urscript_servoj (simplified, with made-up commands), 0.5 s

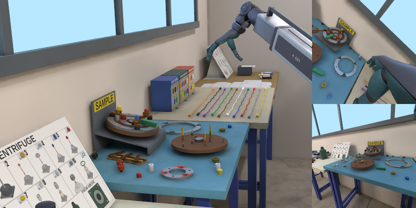R joints 53 114 119 29 -90 -48, 486 -423 1147, 0 0 -100, 100 2 0, 93, tips 15 -25 115, 21 116 111, 4 116 116, -13 115 114, -29 113 90. Torso joints 602. Base. Camera 249 1480 1369, 27 -94 -21, -96 -27 -4
servoj([0.9321, 1.9911, 0.119, 0.5115, -1.5779, -0.8338])
rq_move(0)
set_thumb([0.015, -0.025, 0.115])
set_index([0.021, 0.116, 0.111])
set_middle([0.004, 0.116, 0.116])
set_ring([-0.013, 0.115, 0.114])
set_little([-0.029, 0.113, 0.090])
set_torso([0.602])
set_base([0.000, 0.000, 0.0000])

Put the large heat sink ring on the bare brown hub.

servoj([0.8081, 1.8369, 0.128, 0.5136, -1.4472, -0.9385])
rq_move(7)
set_thumb([0.016, 0.003, 0.124])
set_index([0.021, 0.097, 0.120])
set_middle([0.004, 0.102, 0.122])
set_ring([-0.013, 0.111, 0.116])
set_little([-0.029, 0.106, 0.095])
